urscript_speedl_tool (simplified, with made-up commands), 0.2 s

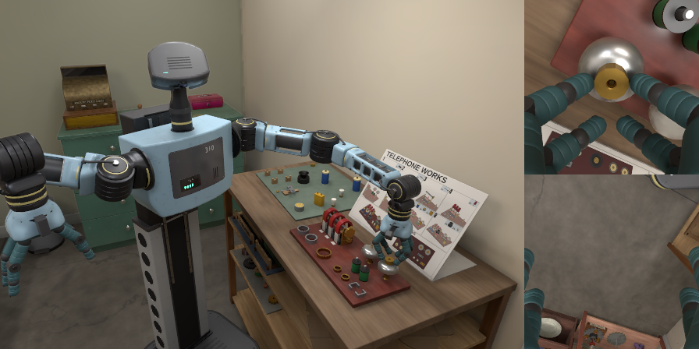R -402 423 530, 0 100 1, 67 -1 74, 112, tips 19 -66 131, 19 66 131, -19 66 131, -19 -66 131. L 377 649 848, -2 100 -2, -81 0 58, 26, tips 19 21 130, 19 -21 130, -19 -12 127, -19 12 127. Base. Camera 735, 0 41 91, 100 1 0

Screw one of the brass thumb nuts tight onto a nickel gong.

right: speedl(in_tool([0.000, 0.000, 0.000, 0.00, 0.00, 0.00]), a=5)
right: rq_move(0)
right: set_thumb([0.000, 0.000, 0.000])
right: set_index([0.000, 0.000, 0.000])
right: set_middle([0.000, 0.000, 0.000])
right: set_ring([0.000, 0.000, 0.000])
left: speedl(in_tool([0.005, 0.017, -0.001, -0.01, -0.09, -0.93]), a=5)
left: rq_move(188)
left: set_thumb([0.000, 0.006, 0.001])
left: set_index([0.000, -0.007, 0.005])
left: set_middle([0.000, -0.021, 0.007])
left: set_ring([0.000, 0.017, 0.007])
set_base([0.000, 0.000, 0.00])
